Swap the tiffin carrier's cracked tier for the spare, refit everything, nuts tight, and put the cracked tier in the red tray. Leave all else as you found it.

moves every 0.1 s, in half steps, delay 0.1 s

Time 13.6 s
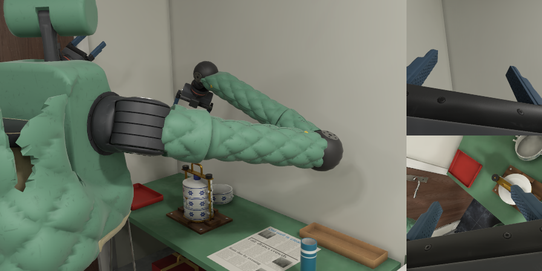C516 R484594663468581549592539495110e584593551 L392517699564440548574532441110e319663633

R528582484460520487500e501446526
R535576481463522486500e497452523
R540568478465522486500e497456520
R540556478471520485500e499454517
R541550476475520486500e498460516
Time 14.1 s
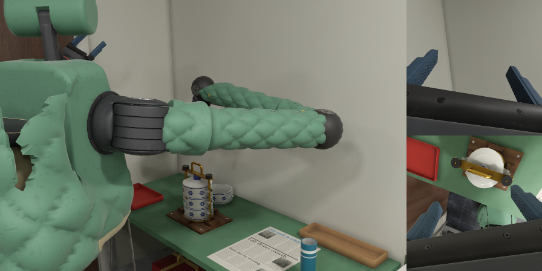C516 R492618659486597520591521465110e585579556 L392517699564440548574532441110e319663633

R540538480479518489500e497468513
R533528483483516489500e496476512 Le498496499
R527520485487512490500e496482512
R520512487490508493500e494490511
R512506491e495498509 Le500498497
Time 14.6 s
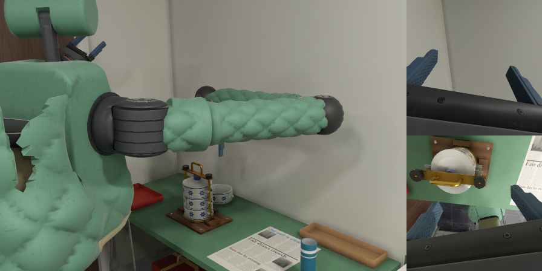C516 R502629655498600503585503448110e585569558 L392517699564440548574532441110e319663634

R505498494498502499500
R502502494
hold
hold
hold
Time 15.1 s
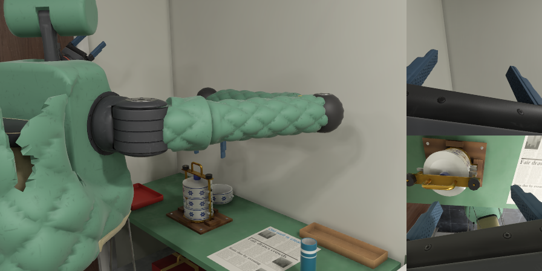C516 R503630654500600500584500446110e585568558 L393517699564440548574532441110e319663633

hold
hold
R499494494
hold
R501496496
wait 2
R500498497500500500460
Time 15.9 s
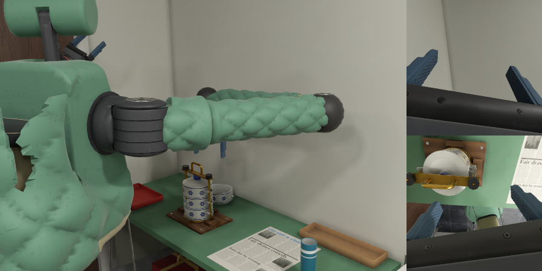C516 R503629653500600500584500446110e585568557 L392517699564440548574532441110e319663633

R500498497500500500460
R500496497500500500460
R501496498500500500460
R501498498500500500466
R501498496
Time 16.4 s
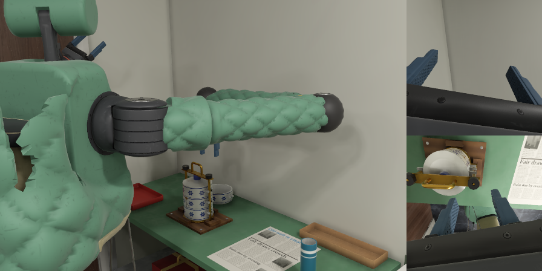C516 R503629654500600500584500446043e585568557 L392517699564440548574532441110e319663633

hold
hold
R500504497
R498522496
R496540495500498500500
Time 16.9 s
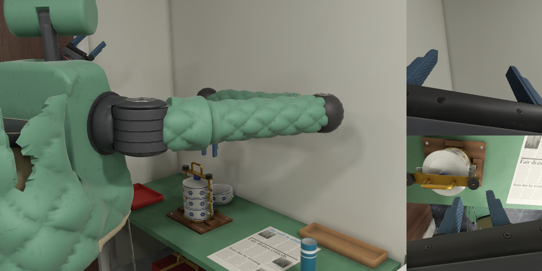C516 R503631653500600500584500446038e585569557 L392517699564440548574532441110e319663633

R496556495
R496562495502498501500
R496558495
R498552496e493524510
R500538497
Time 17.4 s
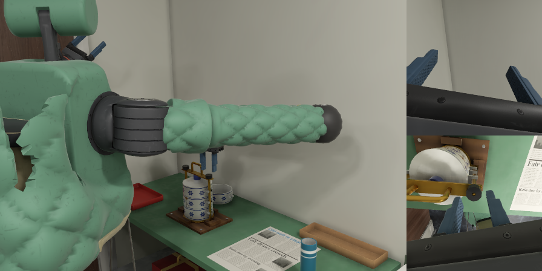C516 R502646653500600500585500447038e584576557 L393517699564440548574532441110e319663633

R500524497
hold
R500502497
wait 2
R501496496500500500462
hold
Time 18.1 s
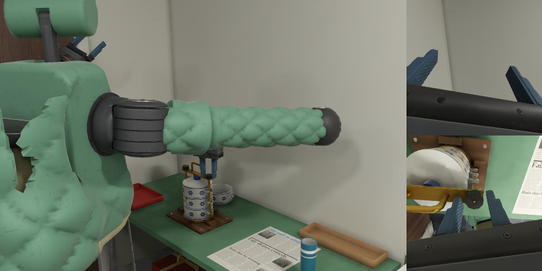C516 R502651653500600500585500447038e584579558 L392517699564440548574532441110e319663634

hold
R501498498
hold
hold
R501498498500486500500
R501498498500448500500
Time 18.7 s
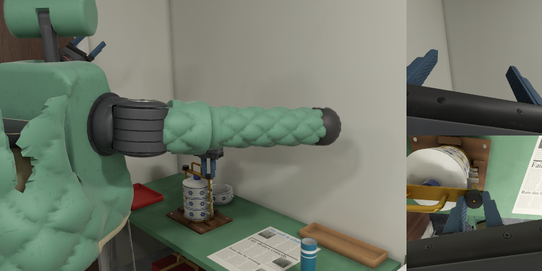C516 R502651653500600500585500447026e584579558 L392517699564440548574532441110e319663634

R500498497500414500500
R500498497500402500500e496486512
R500498497500400500500
R500498497500400500500
R500498497500400500500
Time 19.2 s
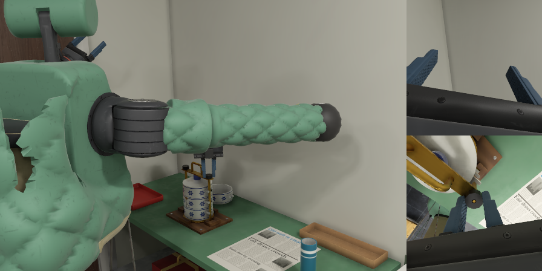C516 R502651653500600500598500518026e584575559 L393517699564440548574532441110e319663634

R500498497500400500500e495492509
R498498496500398500500
R498498496500400500500
R498498496500398500500e497488510
R498498496500402500500
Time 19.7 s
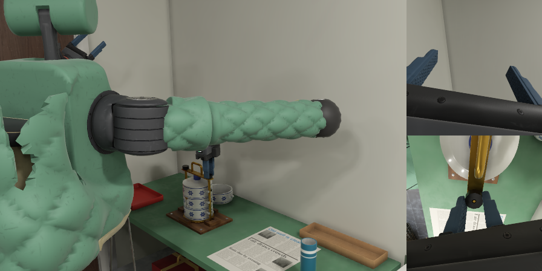C516 R502651653500600500542500591026e584573559 L393517699564440548574532441110e318662633

R498498496500400500500
R498498496500400500500
R499498494500400500500
R499498494500398500500e495492509
R501498496500398500500
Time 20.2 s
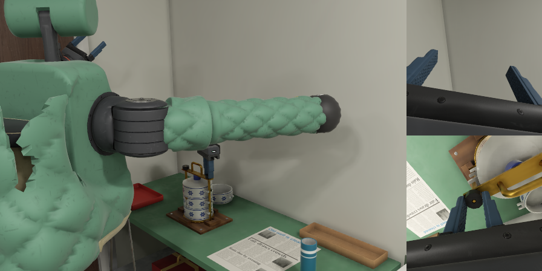C516 R502651653500600500451500587026e584569560 L392517699564440548574532441110e319663634

R501498496500400500500
R501498496500400500500e494494511
R501498496500402500500
R501498496500398500500
R501498496500398500500
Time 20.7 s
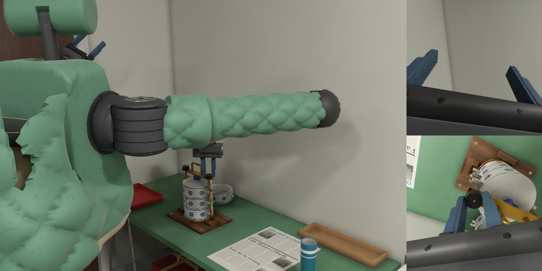C516 R502651653500600500401500511026e584566561 L392517699564440548574532441110e319663633

R502498497500412500500e494494511
R502498497498452499500
R502498497498484499500
hold
hold
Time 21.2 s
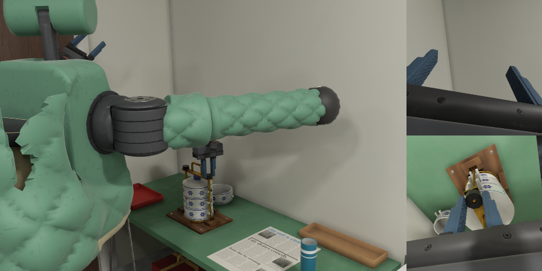C516 R502651653500600500412500452026e583564561 L392517699564440548574532441110e319663633

R504498495500502500512
hold
hold
hold
R500496497500514500500
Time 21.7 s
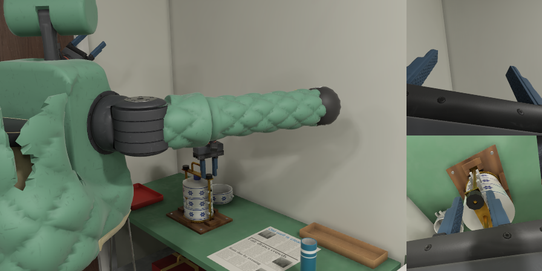C516 R502651652500600500412500452038e584564561 L393517699564440548574532441110e319663633

R498496499500554500500
R500498497500590500500
R500498497500602500500e497512508
R501498496500606500500 Le504502505
R501498498500608500500
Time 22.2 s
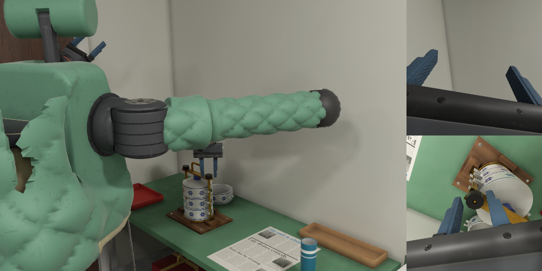C516 R502651652500600500401500517038e584566561 L392518699564440547574532441110e319663634

R501494498500608500500
R499502494500604500500
R500496497500608500500
R500496497500606500500
R500500497500606500500
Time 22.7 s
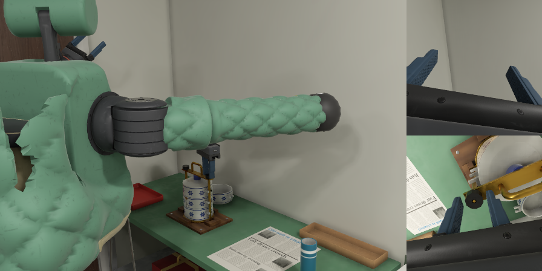C516 R502651653500600499463501593038e584569560 L392517699564440548574532441110e319663633

R501498498501606498500e498516503
R501496498501606498500
R500498497500606500500
R501500496502606501500e496518502
R501498496502608501500
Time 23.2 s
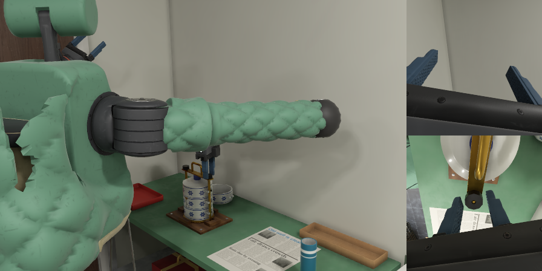C516 R502651653500600499559501581038e584573559 L392517699564440548574532441110e319663633

R501496496500606500500
R500498497500604500500e495518506
R500498500501606498500
R501498498500606500500e495512506
R500498497500604500500
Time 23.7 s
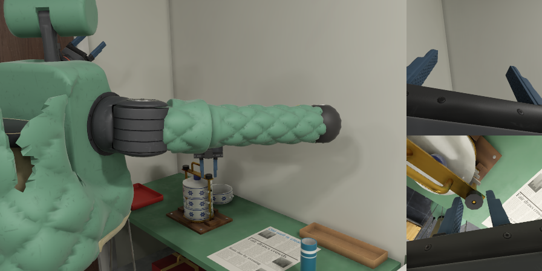C516 R502651653500600500600500493038e584577558 L392517699564440548574532441110e319663633

R501496496500604500500
R501498496500606500500
R500498497500606500500
R500498497500604500500e495514506
R501498498500606500500
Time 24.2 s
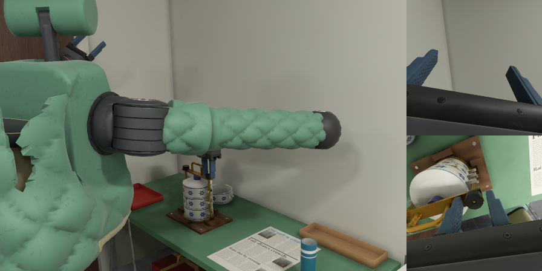C516 R502651653500600500548500412038e584581557 L392517699564440548574532441110e319663633

R501498498500608500500
R500498497500606500500
R500496497500594500500
R501498496500554500500e495506506
hold
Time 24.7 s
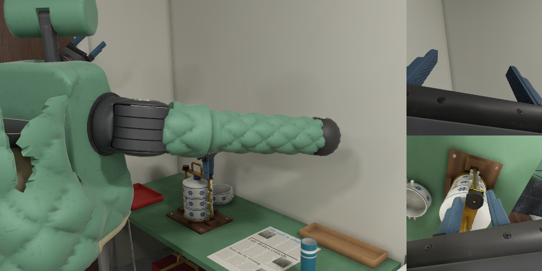C516 R502651653500600500459500409038e583586556 L392517699564440548574532441110e319663634

hold
R500498497500500500500
hold
hold
R500498497500500500462
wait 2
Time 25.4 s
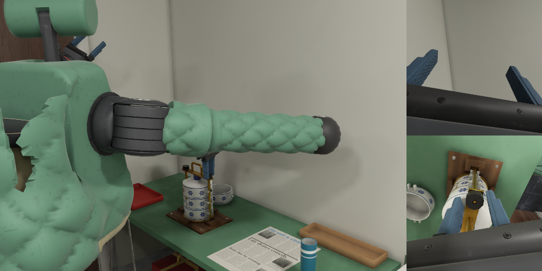C516 R502651653500600500457500410030e583585557 L392517699564440548574532441110e319663634

hold
R500498497500486500500
R500498497500446500500
R500498497500410500500
R500498497500396500500
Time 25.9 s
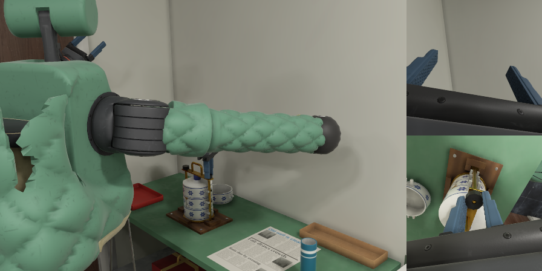C516 R502651653500600500473500404026e583584557 L393517699564440548574532441110e319663634

R500498497500392500500e497486510
R500498497500392500500
R500498497500392500500
R500498497500392500500e497488510
R500498497500394500500
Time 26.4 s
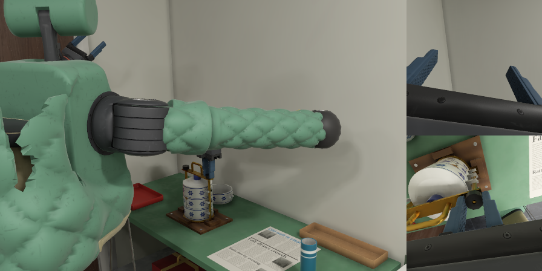C516 R502651653500600500567500426026e584580557 L392517699564440548574532441110e319663633

R500498497500392500500
R500498497500392500500e497486510
R500498497500394500500
R500498497500392500500
R500498497500394500500e497488510
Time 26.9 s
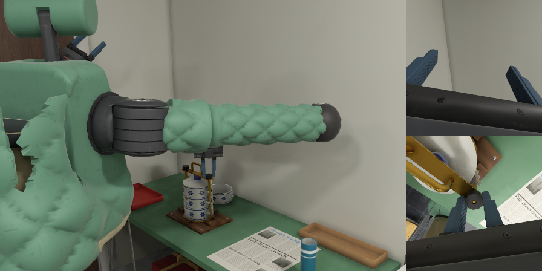C516 R502651653500600500598500518026e584576559 L393517699564440548574532441110e319663633

R500498497500392500500
R500498497500392500500
R500498497500394500500
R500498497500392500500e494490511
R500498497500396500500
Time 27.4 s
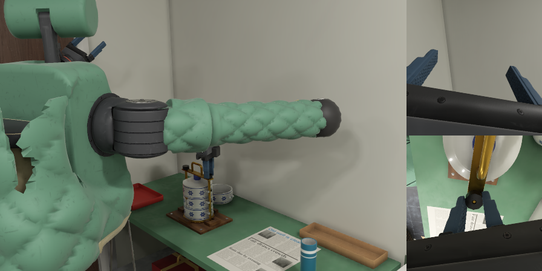C516 R502651653500600500536500593026e584572559 L393517699564440548574532441110e319663634

R500498497500394500500
R500498497500392500500
R500498497500392500500e496486512
R500498497500392500500
R500498497500392500500
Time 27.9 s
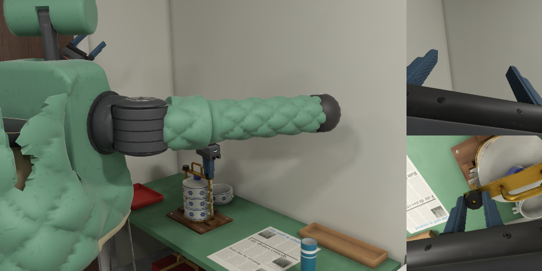C516 R502651653500600500442500581026e584568560 L393517699564440548574532441110e319663633

R500498497500394500500
R500498497500394500500e493494512
R500498497500394500500
R500498497500394500500
R500498497500408500500
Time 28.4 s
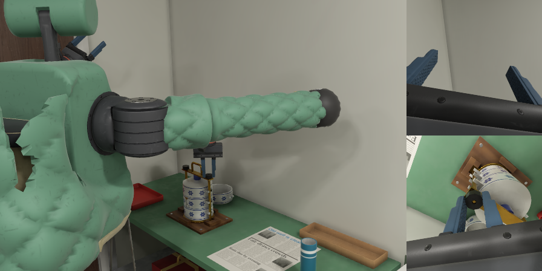C516 R502651653500600500400500492026e584565561 L392517699564440548574532441110e319663633

R500498497500448500500e495496509
R500498497500484500500
hold
hold
R500498497500500500512
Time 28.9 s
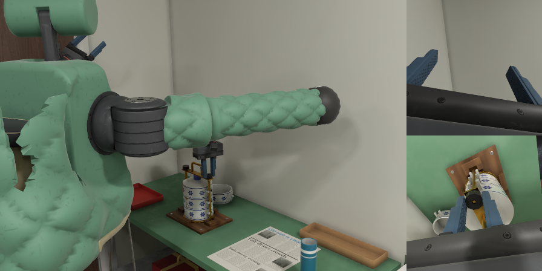C516 R502651653500600500413500451026e583564561 L392517699564440548574532441110e319663633

hold
hold
hold
R502496497500514500500
R502496497500554500500
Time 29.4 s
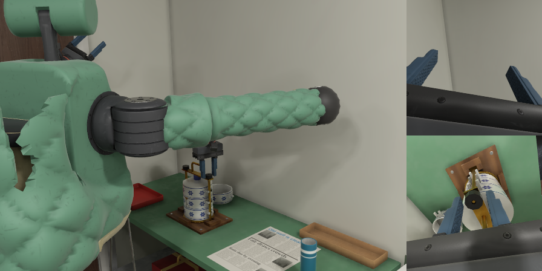C516 R502651653500600500412500452038e583564561 L392517699564440548574532441110e319663633

R500498497500590500500
R500498497500604500500e495516506
R500498497500606500500 Le502500504
R501498496500606500500e496514505
R501500496500606500500 Le504504508
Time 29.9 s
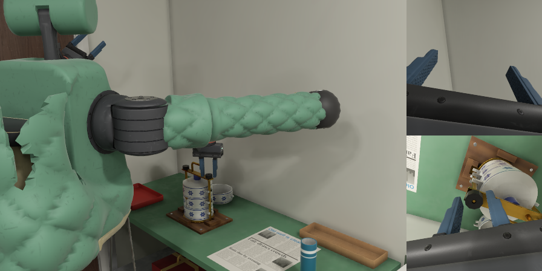C516 R502651652500600499406500535038e584567561 L392518699564440547574532441110e318662633

R501492498501608498500e496512505 L501494496
R500500497500608500500e496516505
R501496498502606501500 Le504498505
R501500496500608500500
R501498496500606500500e496514505
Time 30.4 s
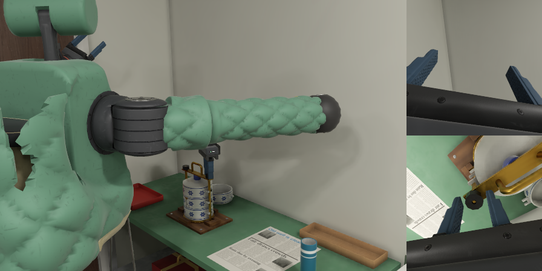C516 R502651652500600500481500598038e584570560 L392518699564440548574532441110e318663633

R501496498501606498500
R500498497501608498500
R500498497500606500500
R500498497500606500500e498516503
R501498498500606500500
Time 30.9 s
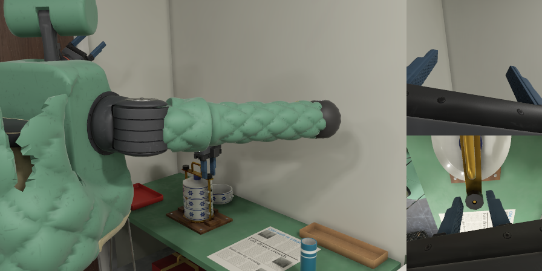C516 R502651653500600500573500569038e584573559 L392517699564440548574532441110e319663633

R501498498500606500500
R500496497500608500500e498514503
R501496496501606498500
R501498496501604498500
R500498497500606500500
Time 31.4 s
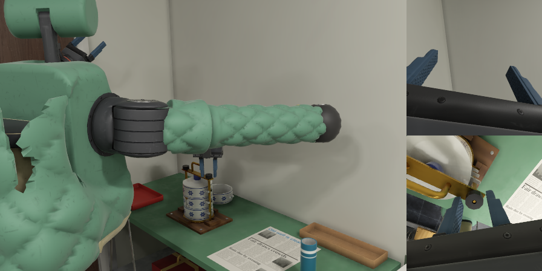C516 R502651653500600500597500475038e584576558 L392517699564440548574532441110e319663634

R501498498500606500500e495520504
R501498498500606500500
R500498497500606500500e495518504
R500498497500606500500
R500498497501606498500
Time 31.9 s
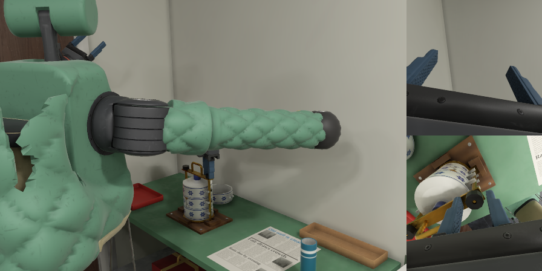C516 R502651653500600500531500405038e584581557 L392517699564440548574532441110e319663633

R500498497501608498500e495520504
R500496497500594500500
R501498496500552500500
hold
hold
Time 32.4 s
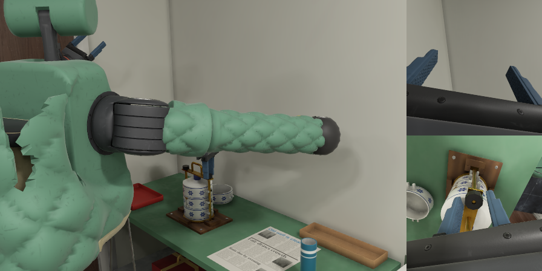C516 R502651652501600500458500409038e583585557 L392517699564440548574532441110e319663633

R501496498500500500462
hold
hold
hold
R500498497502498501500
R500498497502468501500
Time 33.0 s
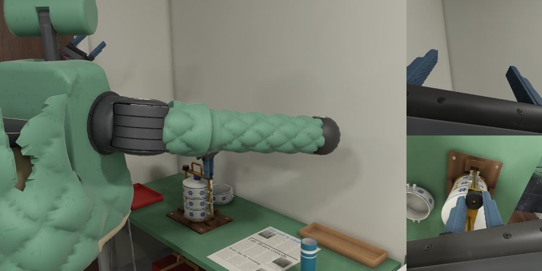C516 R502651653501600500458500409026e583585557 L392517699564440548574532441110e319663633

R500498497500424500500e497490510
R500498497500398500500
R500498497500392500500
R500498497500392500500e497486510
R500498497500396500500
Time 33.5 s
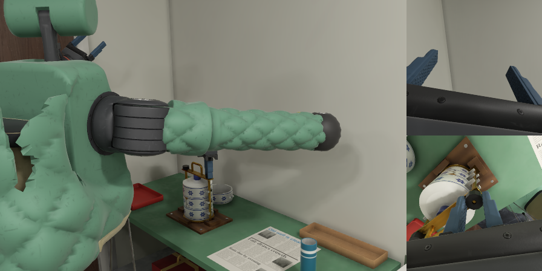C516 R502651653500600500534500406026e584582557 L393517699564440548574532441110e319663633

R500498497500392500500
R500498497500394500500e497488510
R500498497500396500500
R500498497500394500500
R501498498500392500500e497486510
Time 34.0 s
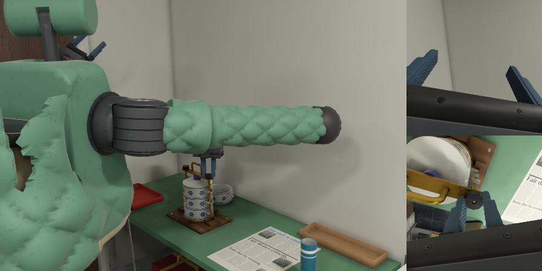C516 R502651653500600500598500478026e584578558 L393517699564440548574532441110e319663633

R501498498500392500500
R501498498500394500500
R501498498500392500500
R501498498500392500500e496484512
R501498498500396500500
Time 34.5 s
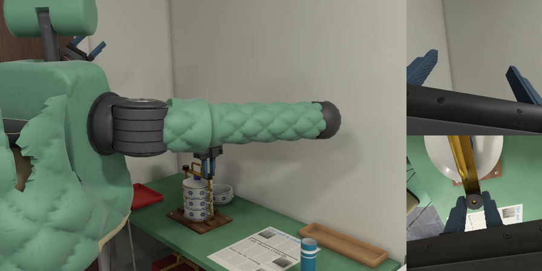C516 R502651653500600500570500572026e584574559 L392517699564440548574532441110e319663633

R501498498500394500500
R501498498500392500500
R501498498500394500500e495494509
R501498498500392500500
R501498498500394500500e494492511
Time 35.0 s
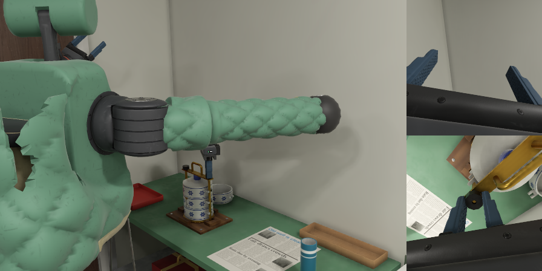C516 R502651653500600500476500597026e584570560 L392517699564440548574532441110e319663633

R501498498500394500500 Le505502506
R501498498500392500500e497488510
R501498498500394500500 Le504502508
R500498497500394500500
R500498497500392500500
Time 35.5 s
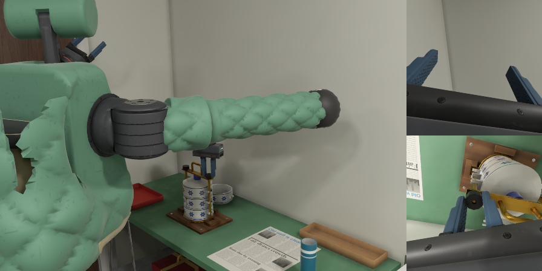C516 R502651653500600500405500533026e584566561 L393517699564440548574532441110e319663634

R500498497500390500500
R500498497500394500500
R500498497500424500500
R500498497500470500500
R500498497500494500500
